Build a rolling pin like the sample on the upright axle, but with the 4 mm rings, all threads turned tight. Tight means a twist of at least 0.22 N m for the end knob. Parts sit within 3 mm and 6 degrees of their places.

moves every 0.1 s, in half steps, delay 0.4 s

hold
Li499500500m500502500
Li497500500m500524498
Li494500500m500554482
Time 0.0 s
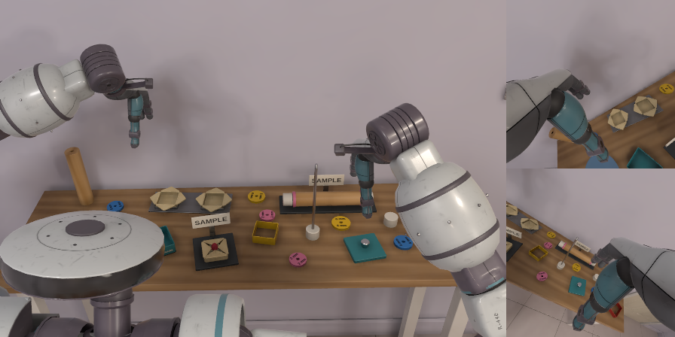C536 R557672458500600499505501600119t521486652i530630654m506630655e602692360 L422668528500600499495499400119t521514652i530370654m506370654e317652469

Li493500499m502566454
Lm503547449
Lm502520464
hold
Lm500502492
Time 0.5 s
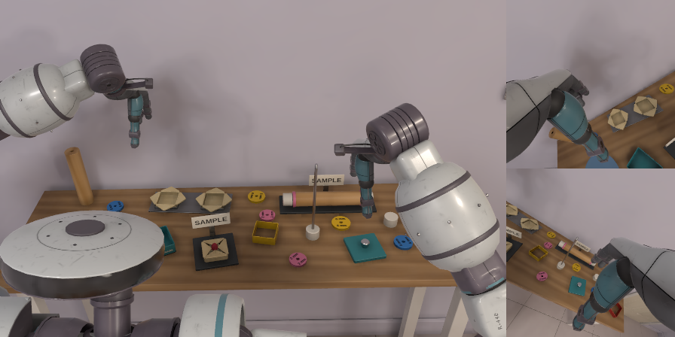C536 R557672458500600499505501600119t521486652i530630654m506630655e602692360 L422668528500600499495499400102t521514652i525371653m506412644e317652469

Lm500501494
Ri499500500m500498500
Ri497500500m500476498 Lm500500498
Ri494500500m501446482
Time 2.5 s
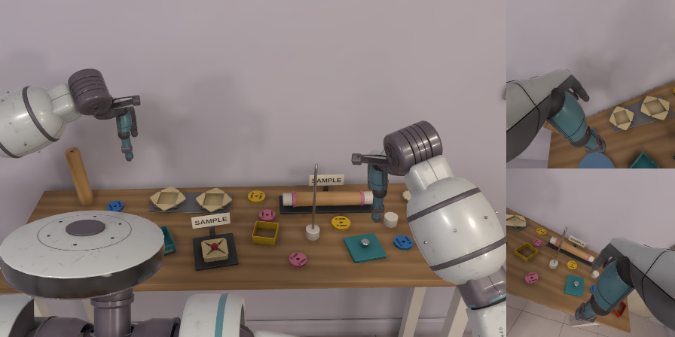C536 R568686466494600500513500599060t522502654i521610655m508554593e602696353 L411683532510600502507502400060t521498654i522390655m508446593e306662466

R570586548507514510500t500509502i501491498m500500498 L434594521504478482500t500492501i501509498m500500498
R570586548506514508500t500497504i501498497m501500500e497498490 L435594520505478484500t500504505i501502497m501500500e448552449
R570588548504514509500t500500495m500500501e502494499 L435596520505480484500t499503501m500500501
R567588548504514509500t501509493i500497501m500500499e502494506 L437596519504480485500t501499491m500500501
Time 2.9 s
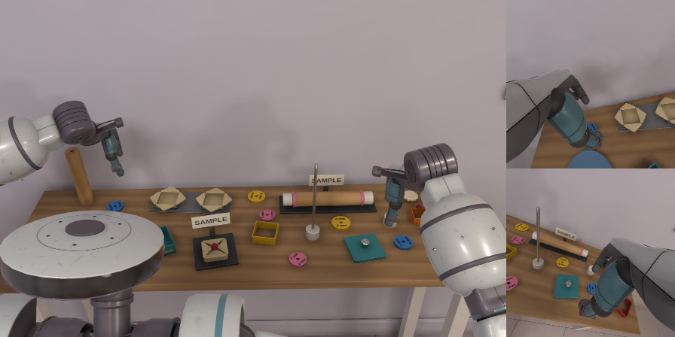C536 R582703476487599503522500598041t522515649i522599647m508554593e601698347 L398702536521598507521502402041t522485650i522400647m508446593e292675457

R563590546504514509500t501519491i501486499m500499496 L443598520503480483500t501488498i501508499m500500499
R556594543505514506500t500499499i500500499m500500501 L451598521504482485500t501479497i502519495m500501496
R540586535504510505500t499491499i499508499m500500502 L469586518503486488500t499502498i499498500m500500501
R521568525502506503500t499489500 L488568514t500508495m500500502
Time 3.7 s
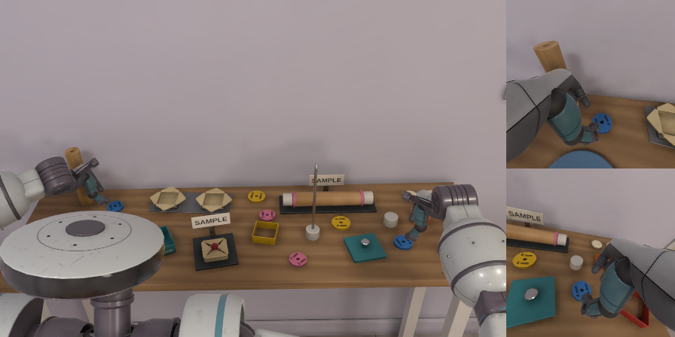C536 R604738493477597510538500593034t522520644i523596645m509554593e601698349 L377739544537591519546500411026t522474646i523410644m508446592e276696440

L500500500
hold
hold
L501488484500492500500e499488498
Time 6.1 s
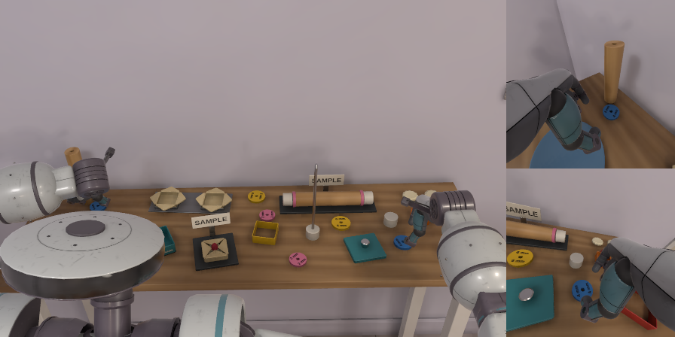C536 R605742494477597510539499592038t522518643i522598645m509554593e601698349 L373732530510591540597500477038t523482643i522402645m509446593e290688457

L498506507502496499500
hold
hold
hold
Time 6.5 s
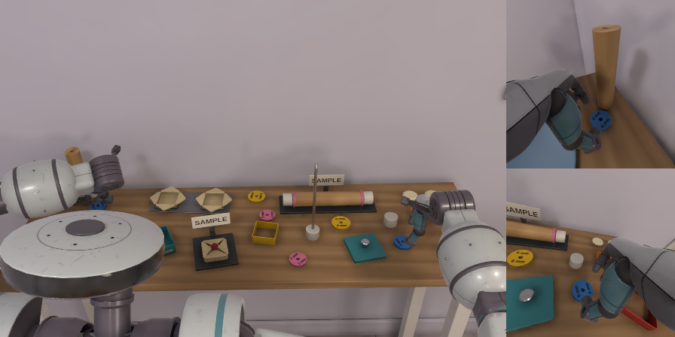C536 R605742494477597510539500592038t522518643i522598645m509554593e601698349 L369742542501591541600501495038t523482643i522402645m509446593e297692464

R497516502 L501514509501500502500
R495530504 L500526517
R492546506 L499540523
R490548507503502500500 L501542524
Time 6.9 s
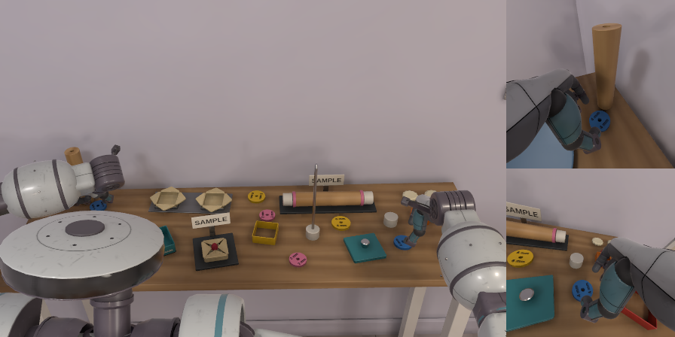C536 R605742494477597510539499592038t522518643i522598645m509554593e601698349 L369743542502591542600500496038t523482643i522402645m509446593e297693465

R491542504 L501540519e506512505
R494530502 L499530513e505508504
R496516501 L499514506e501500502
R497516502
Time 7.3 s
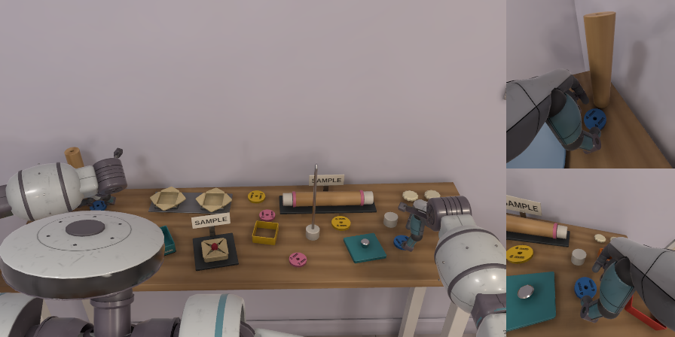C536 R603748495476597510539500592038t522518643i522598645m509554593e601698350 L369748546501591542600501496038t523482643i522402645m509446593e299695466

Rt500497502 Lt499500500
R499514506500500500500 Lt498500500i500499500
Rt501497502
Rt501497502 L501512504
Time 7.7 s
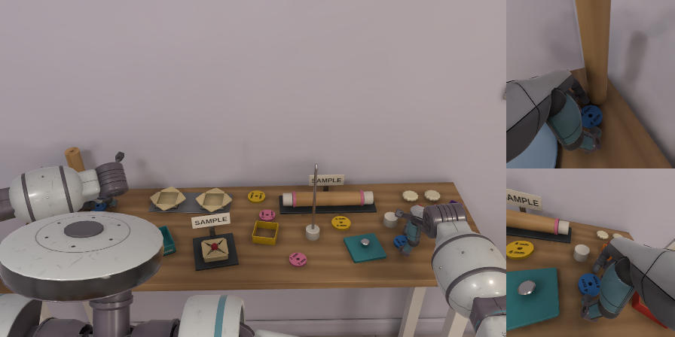C536 R602752494476596511539499592036t522520642i522598645m509554593e601698350 L369752547501590543600500496038t523482643i522403645m509446593e300697467

Rt502503494i501497494 Lt500497494i501503494
Rt502504492i502495492 L501514504t501495492i502505492
Rt502505492i502496492 Lt501495492i502505492
Rt501504496i501496496 Lt501496496i501504496
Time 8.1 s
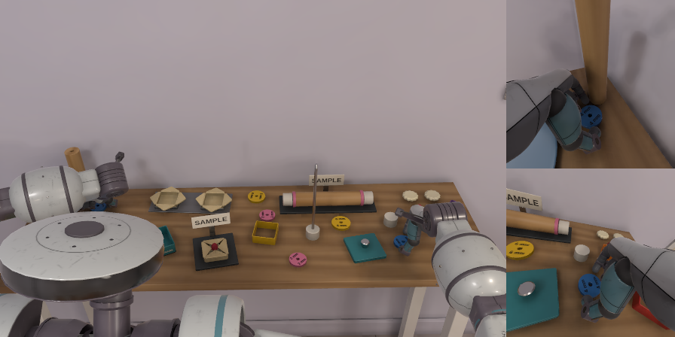C536 R603752495476596510539500592037t522519642i522598645m509554593e601699350 L369752547501590543600500496038t523482642i522402644m509446593e300697467

Rt501504498i501496498 L499498498t500496498i500504498
Ri500495499 Lt500501503i500499500
R500498500t500501502i500498499 Lt499499502i500502499m500500499
Ri500498499m500500498 Lt500498501i500503499m500500498
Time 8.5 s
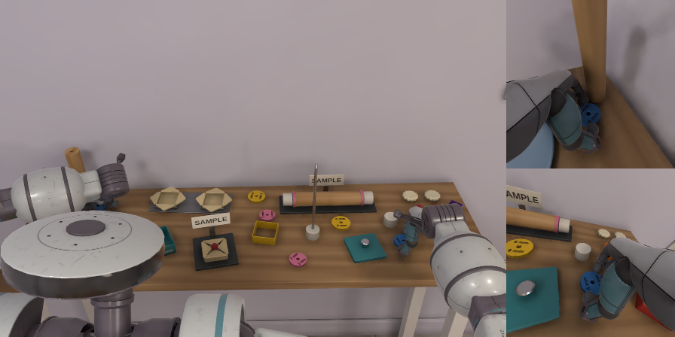C536 R602754496476597511539500592030t524523634i524593636m509554593e601699350 L369754548501591542600501496030t524477634i524407636m509446593e300697467

R500502500t500505498i501495498m500500497 L500502500t500497498m500500497
R500506500t500506497i501494499m500500497 L500504500
R500508500m500500497 L500506500t500497498i500504499m500500498
Rt500507498i501493499 L500508500t500496498m500500498
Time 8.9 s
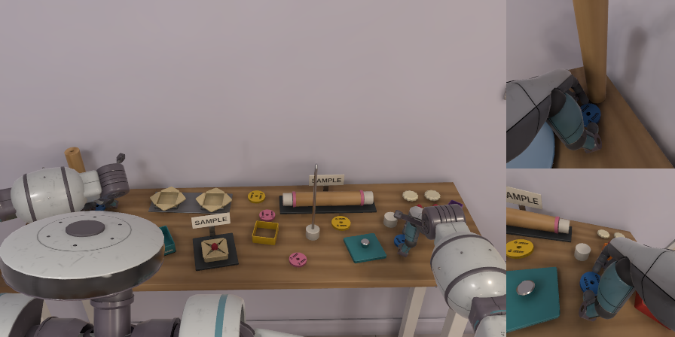C536 R602753495476596511539499592027t524525634i525591635m509554593e601699350 L369753548501591542600501496028t524476636i525409635m509445592e300697467

Ri501492498m500500498 Lt501494498i501506499
Rt500508498 Li501507499
Lt500493498m500500499
Rt500509497i501491497m500500499
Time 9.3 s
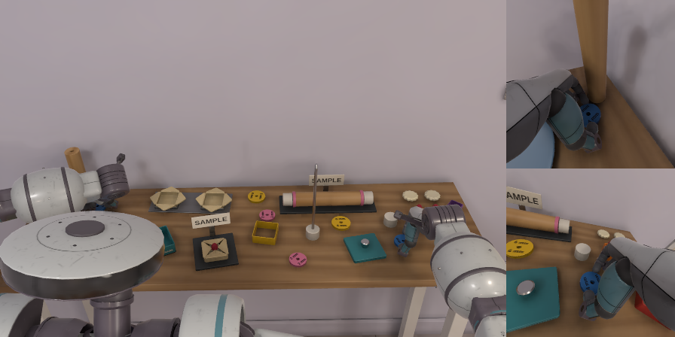C536 R602753495476596512539499592027t525525634i525591635m509554589e601699350 L369754548501591542600501496028t524475634i525410634m509445589e300697467

R500502500 L501502502500500500500t500492497i501508498m500500499
R500494500t500510497i501489497m500500498 L501492502
R500484500 L501482502t500491498i501510498m500500499
R500474500t500511497i502488497 L500474500
R500464500 L499466498t500490497i502511496m500500498
R500456500t500512497i502487496m500500499 L500458500
R498454501t501513496i502487495 L500454500t500489497i502512496e499476498
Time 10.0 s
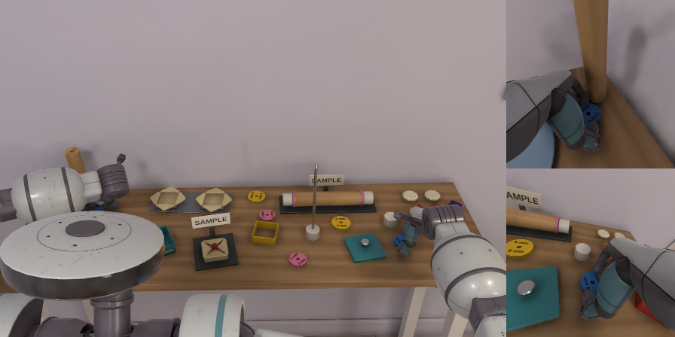C536 R602753495476597511539499592027t525525634i525591635m509554586e601699350 L369753548500591542600501496027t525475634i525409635m509445587e300697467

R500458500 L500458500e499476498
R500470500t501514496i502486495m500501499 L500468500t500487496i501513495m500500499e500482500
hold
R500498500t500515495i502485494m500500499 Lt500486496i502514495m500500499
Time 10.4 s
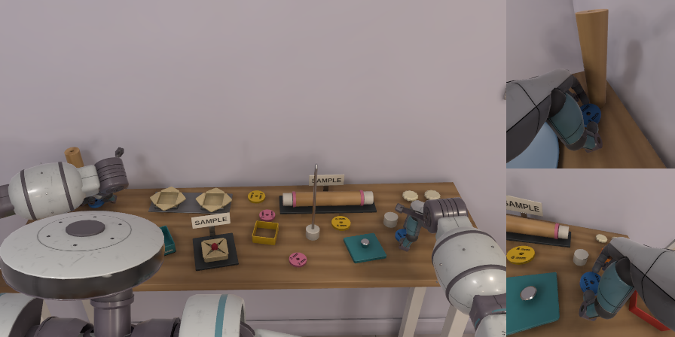C536 R602747495476596511539499592027t524525634i525591636m509554585e601699350 L369747548501591542600501496027t525475634i525410635m509445585e300695467

hold
Rt501517495i503484494m500500499 Lt501485495i503515494m500500499
R500498500 L502498499
R494492505500498500500t501518494i503482493m500500499 L518492494500506500500t501484495i502516494m500500499
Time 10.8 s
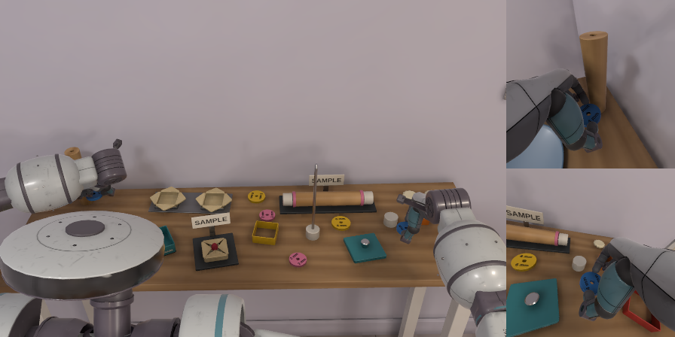C536 R602740495476596511539499592027t525525634i525591636m509555584e601699350 L369741548501591542600501496027t524475634i525410635m509445584e300692467

R488484511 L539486489500512500500
R480470520500496500500 L567474480500518500500t501483495i503517493m500500499e523486518
R473460527500494500500t502519493i503481492m500501499 L587466473500524500500e532476524
R466450535500490500500 L600460471500528500500t501482494i503518492m500500499e542450526
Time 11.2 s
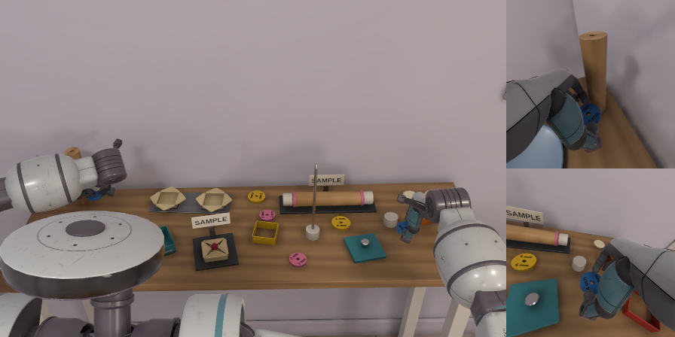C536 R602740495476596511539499592027t524525634i525591636m509555583e601699350 L369740548501591542600501496027t524475634i525410635m509445583e300692467

R463446537500490500500t501520493i503480492m500500499 L604464469500528500500e543438525
R460442540500490500500 L604460469500528500500t501481494i502519492m500499499e547424523
R461442538500492500500t501521492i503479491m500500499 L604462469497528500500e549438523
R460442540500492500500e501490529 L604460469497528500500t501479493i503520491m500500499e552456524
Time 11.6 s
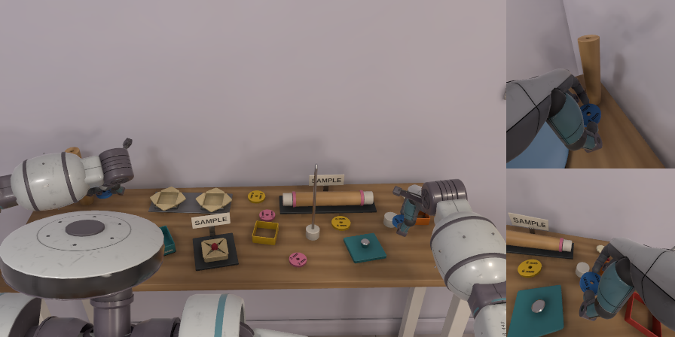C536 R599735499476596511537499593027t524525634i525591636m509555582e602698354 L381736545506590542599501485027t524475634i526410635m509445582e304689470

R460440540500490500500t501523492i503478491m500500499 L604460469499528498500e552468524
R461444538499490498500 L602464470500528500500t501478493i503521491m500500499e553478525
R461440541500490500500i504477490m500500499 L603460472500530500500e557474523
R460442540500492500500 L605460470499530498500t501477492i504522490m500499499e555474521
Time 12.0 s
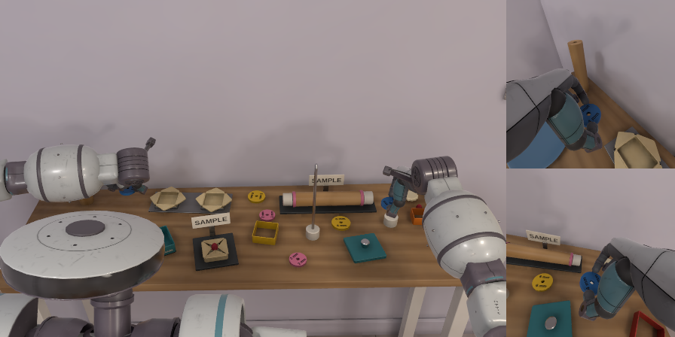C536 R591724506475597509531499595027t525525634i525591636m509555581e603695364 L402728538513591540594502466028t524475634i525410635m509445581e313676475

R460444537500492500500 L604462469499528498500e554474520
R461440538500490500500 L605458470499528498500e559474519
R461444538500490500500 L602462470499528498500e562474517
R463446537500492500500 L605460470500530497500e561478515
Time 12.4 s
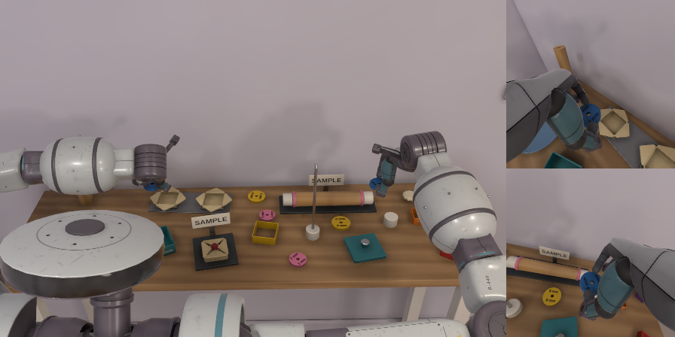C536 R583712514475597507524499597027t525525634i525591636m509555580e603692374 L424720533520591537586502448028t524475635i525410635m509445580e325670480

R466452532500494500500 L603460472502530499500e559478514
R475464523500494500500 L605462470500530500500e567480513
R485476516 L605458470500528500500e568480512
R493488508 L605460470499528498500e566480509
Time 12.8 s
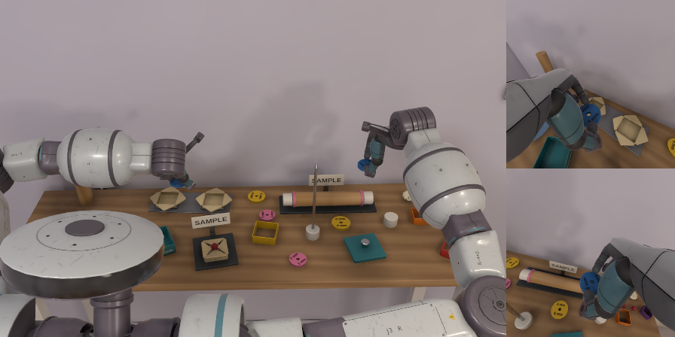C536 R575701522475597505518499598027t525525634i525591636m509555580e601687386 L445712526527591531574501433028t524475635i525410635m509444580e337665484

L605460470500528497500e564478506
L603462472500528497500e567478503
L603460472500528497500
L603460472499528498500t502476492i504523490m500500499
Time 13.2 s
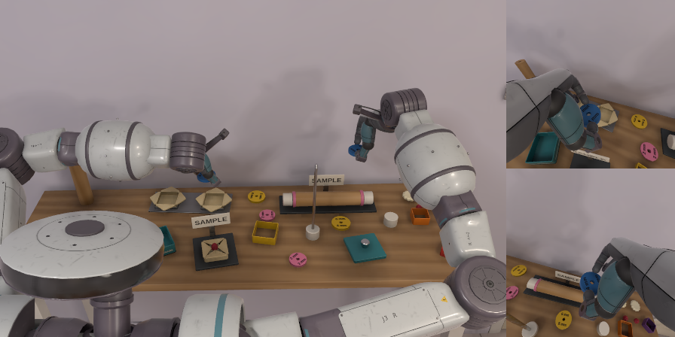C536 R570693527475597504514500599027t525525634i525591636m509555580e600684394 L466705520533591525559501419028t524475635i525410635m509444580e351660487

L605462470499528498500e570488501
L606462472502528499500e572484497
L607462474502528499500e572484494
L607466476500526497500e577490493
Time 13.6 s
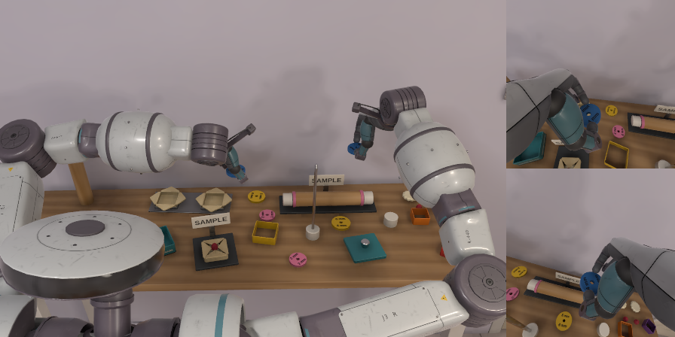C536 R569692527475597504514499599027t525525634i525591636m509555580e600683394 L487696514538591518542501409028t524475635i525410635m509444580e365656488

L604470483500522497500e578494492
L586480492500514497500e564498493
L562492500
L531498502500502497500
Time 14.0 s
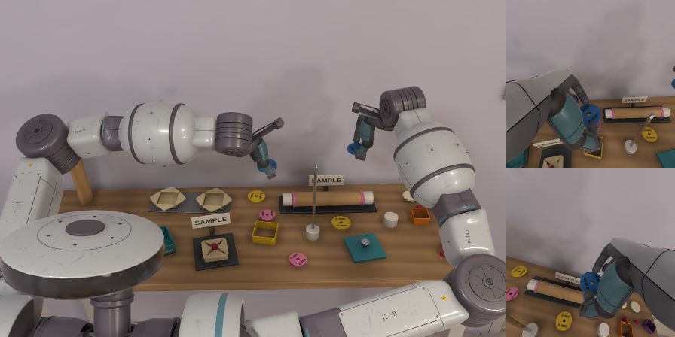C536 R569693527475597504514499599027t525525634i525591636m509555580e600684394 L509689508540591510524500403028t524475635i525410635m509444579e380653487

hold
L498498501
hold
R500500500
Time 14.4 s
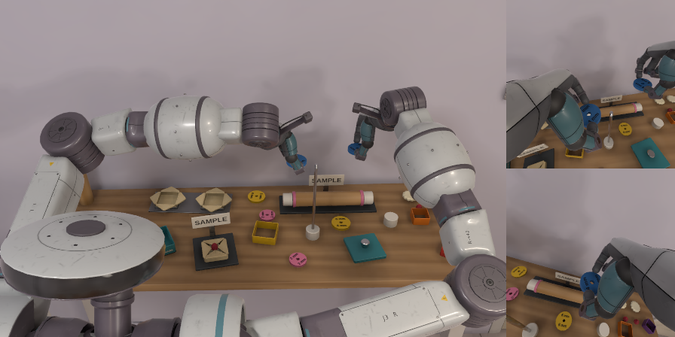C536 R570693527475597504514499599027t525525634i525591636m509555580e600684394 L526685506541591506514500401028t524475635i525410635m509444579e394652486

L508502501e506490495
L524502502e521470485
L538502504e530466480
L548502505e543482484
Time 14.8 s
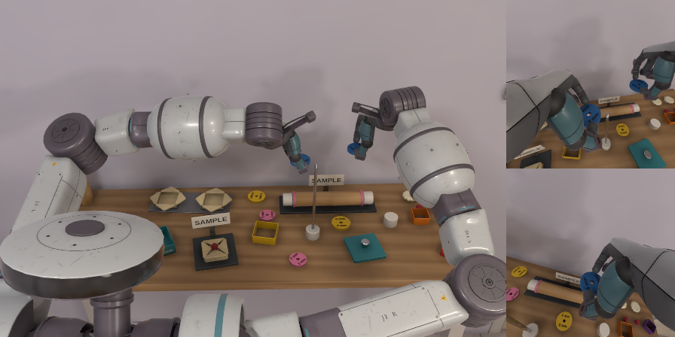C536 R569692527475597504514499599027t525525634i525591636m509555580e600684394 L528684506542591506513500401028t524475635i525410635m509444579e395652486

L544508505e542496489
L532512504e531504495
L515514504
L506514501
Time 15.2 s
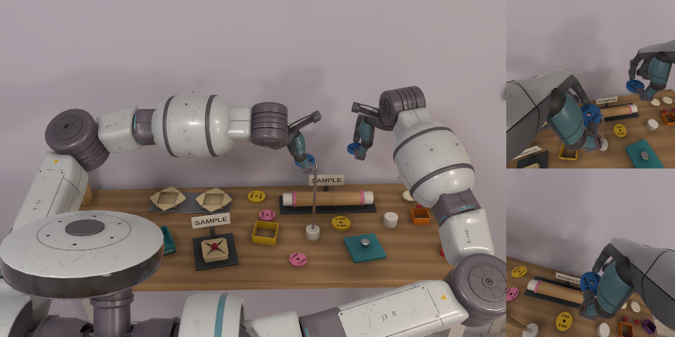C536 R569692527475597504514499599027t525525634i525591636m509555580e600683394 L532685507542591506513500401028t524475635i525410635m509444579e398648483

Rt501524491i504476490m500501499 L500514500
L500514500
L500512500
hold
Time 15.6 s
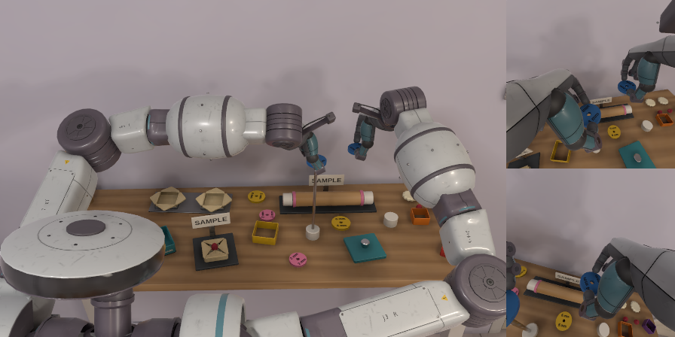C536 R570693527474597504514499599027t525525634i525591636m509555580e600683394 L539687508542591506513500401028t524475635i525410635m509444579e404648482

hold
hold
L500516500
L500536500
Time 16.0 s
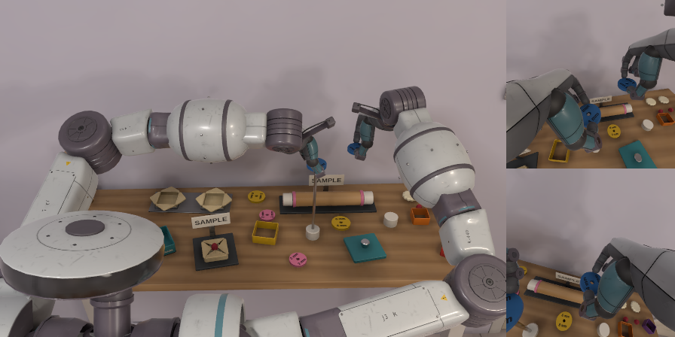C536 R569692527475597504514499599028t525526634i524591636m509556579e600683394 L539689508542591506513500401028t524475635i525410635m509444579e404650483

L500560500
L500570500e503528510
L500582500e501532512
L500590500e502540513
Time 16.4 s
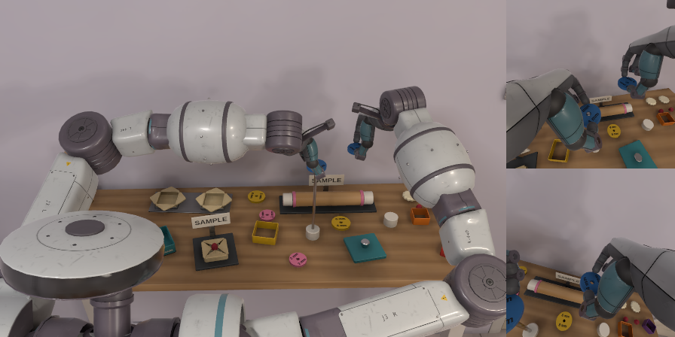C536 R569692527475597504514499599028t525526634i524591636m509556579e600683394 L539691507542591506513500401028t524475635i525410635m509444579e404650483

L500596500e503548515
L500596500e502546513
L500594500e503568518
L500594500e504588519
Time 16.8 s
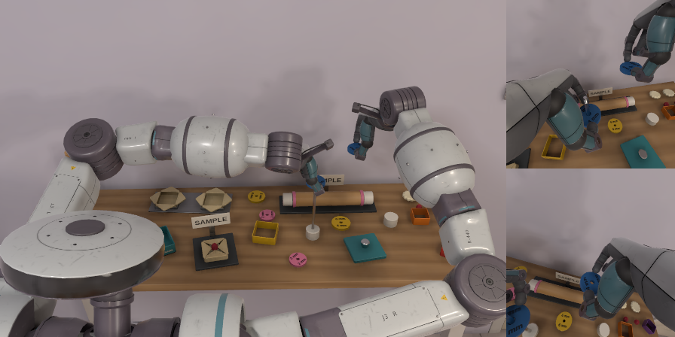C536 R569692527474597504514499599028t525526634i524591636m509556579e600683394 L539706507542591506513500401028t524475635i525410635m509444579e404656485

Re501504502 L500594500e501594519
L500588500e501598514
L500576500e504584509
L501556502i504523489e502574506
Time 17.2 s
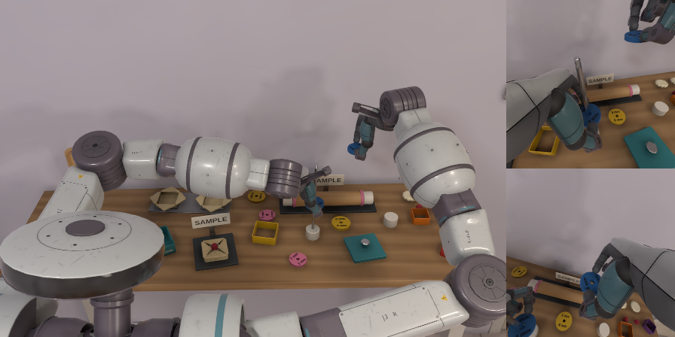C536 R569692527475597504514499599028t525526634i524591636m509556579e600683394 L539725507542591506513500401028t524475635i525410635m509444579e405667488

L500536500e500556503
L499526498e501548502
L500510500e500524500
hold
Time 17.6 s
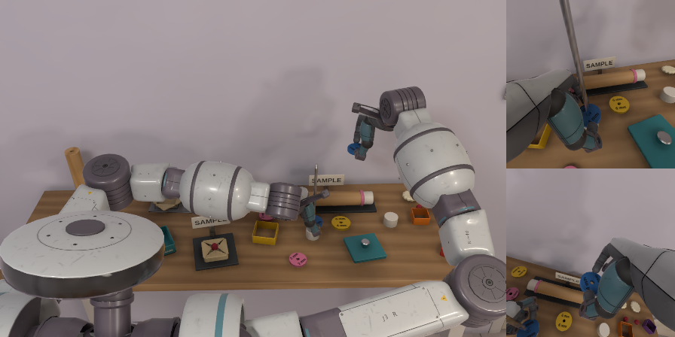C536 R569693527474597504514499599028t525526634i524591636m509556579e600684394 L539742507542591506513500401028t524475635i525410635m509444579e405686491

hold
hold
Lt501488497i502512495
Lt500500501i500501500
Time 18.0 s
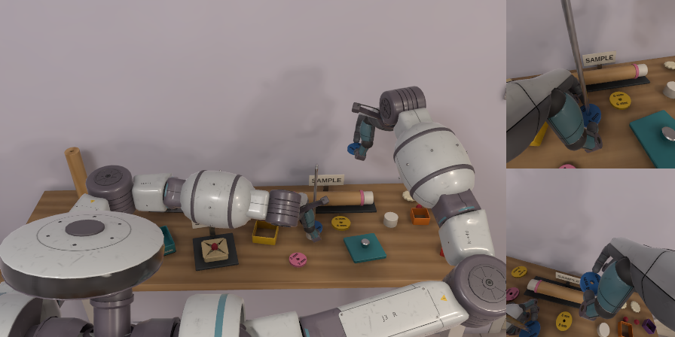C536 R569692527475597504514499599028t525526634i524591636m509556579e600684394 L539746507542591506513500401028t525475635i525410635m509444579e405695492

Lt500501500i500499500
hold
Lt500501500i500498500
Lt500502500
Lt501507506i498495507m500500501
Lt495508510i496491513m500501506
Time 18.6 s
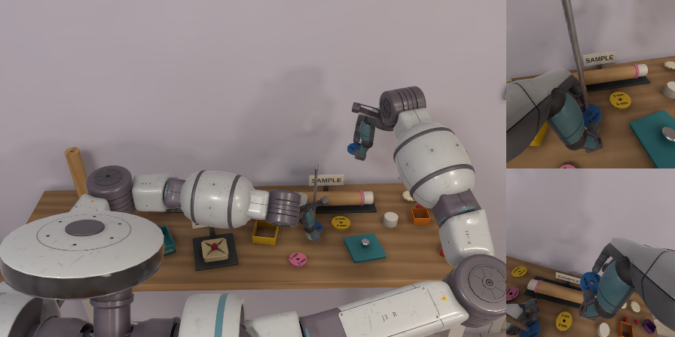C536 R569692527475597504514499599028t525526634i524591636m509556579e600684394 L539746507542591506513500401029t525476635i525410635m509444579e405695492

Lt496504508i497494510m500502509
Li499498504m500502509
Lt499498500m500500507
Lt500499500i500501499m500500505
L496492501t501500500
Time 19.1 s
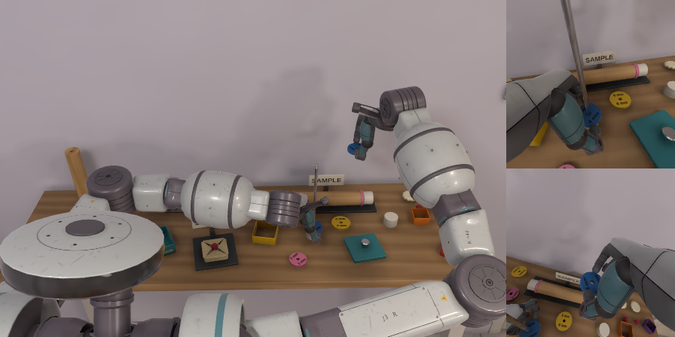C536 R569693527474597504514499599028t525526634i524591636m509556579e600684394 L539746507542591506513500401039t524483641i523403642m509444581e405695492

L489478498
L479458498
L473444497e476468505
L473442497e478466504
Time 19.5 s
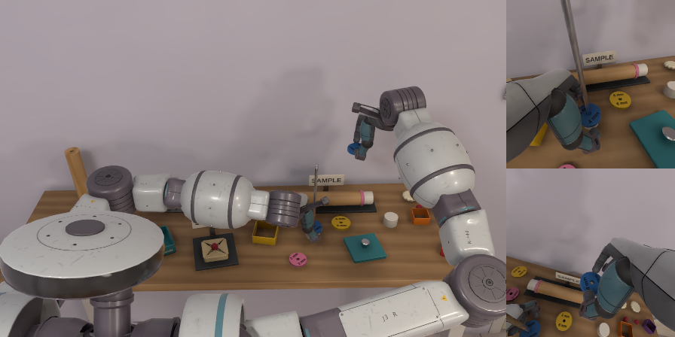C536 R569692527474597504514499599028t525526634i524591636m509556579e600684394 L539746507542591506513500401039t521482644i522401646m509446591e405695492

L478448497e480468503
L485464496
hold
hold
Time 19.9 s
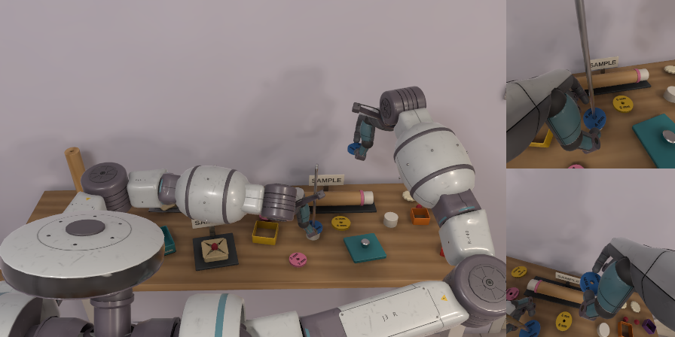C536 R569693527474597504514499599028t525526634i524591636m509556579e600684394 L535739507542591506513500401039t522483644i522402646m509446592e402692492

hold
L500500500
Li500499500
Lt501503502i501495503m500500505
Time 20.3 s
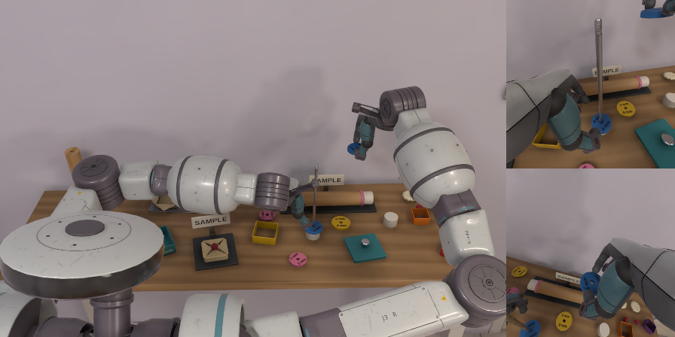C536 R569692527474597504514499599028t525526634i524591636m509556579e600684394 L532731506542591506513500401039t522483644i522402646m509446592e399687493

Lt502511507i503485508m499498525
Lt496522508i505480508m498472550
Lt498525505i509478504m500433553
Li507489501m502436533
Lt503508500i506496501m503453510
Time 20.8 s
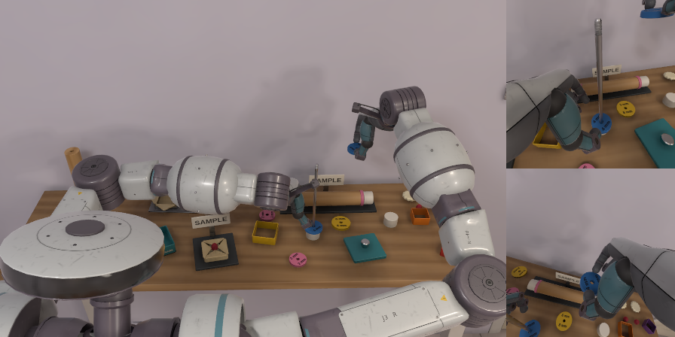C536 R569692527475597504514499599028t525526634i524591636m509556579e600684394 L532732506542591506513500401042t523485646i523398648m509447596e399687493

Lt501504499i503496499m501480500
hold
hold
Li500499500
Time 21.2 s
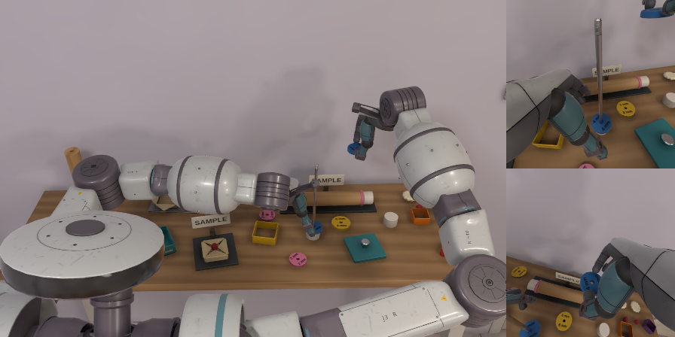C536 R569692527474597504514499599028t525526634i524591636m509556579e600684394 L532732506542591506513500401112t521511652i531374654m508384655e399687493

Lm500499500
hold
hold
hold
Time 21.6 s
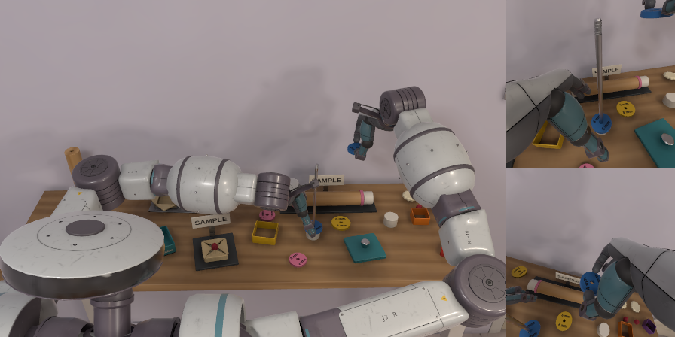C536 R569692527474597504514499599028t525526634i524591636m509556579e600684394 L532732506542591506513500401119t522514652i534370653m509371654e399687493

Rt500524491
hold
hold
hold
hold
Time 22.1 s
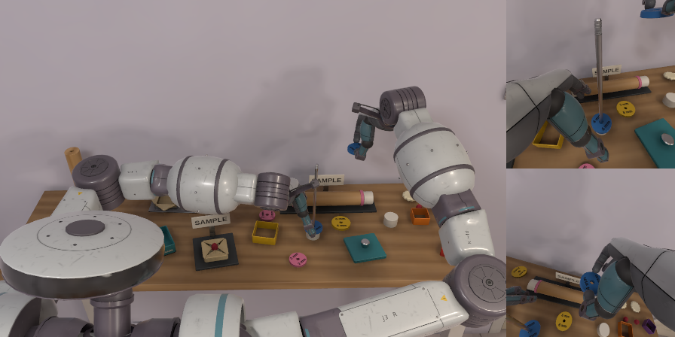C536 R569692527474597504514499599028t525526634i524591636m509556579e600684394 L532732506542591506513500401119t521514652i534370654m509370654e399687493

L482492503502498499500t500493501i500501500m500502500
L460480507502496496500t500489502i500505501m500505500
L431464511502494493500t500487501i500507500m500509500e434486508
L413454514504492492500t500488500i500509500m500510500e414480508
L402448515504490492500t500489500i500510500m500511500e405478505
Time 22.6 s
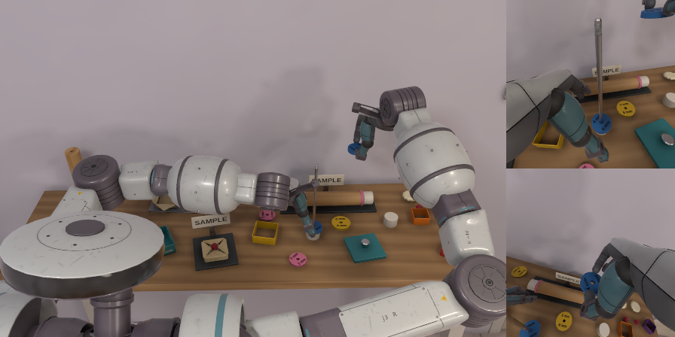C536 R569692527474597504514499599028t523526634i524591636m509556579e600684394 L532732506542591506513500401119t521514652i534370654m509370654e399687493

L399446514504490492500t500490500i500510500m500511500e402484502
L399448514504490492500t500489500i500510500m500511500e397484498
L397450516504490492500t500492500i500510500m500511500e401484493
L397448516504490492500i500511500m500511500e396486490
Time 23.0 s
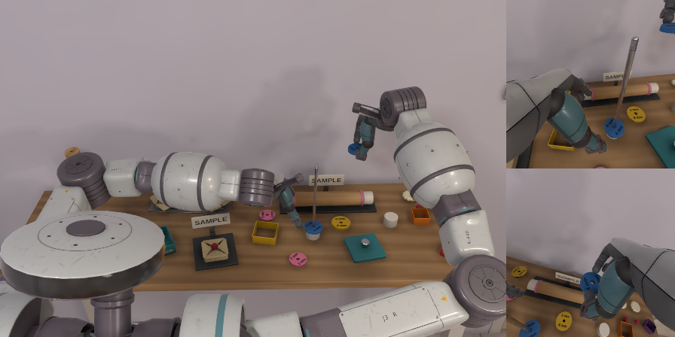C536 R569693527474597504514499599028t523526634i524591636m509556579e600684395 L520726508545589509517502401101t522500653i533379654m509379654e387685494

L396450514504490492500t500496500i500506500m500505500e395488485
L395456515504490492500i500505500m500505500e394492481
L393460516504490492500t500501500i500501500m500501500e391496476
L391468518504490492500t500492500i500506500m500505500e392500470
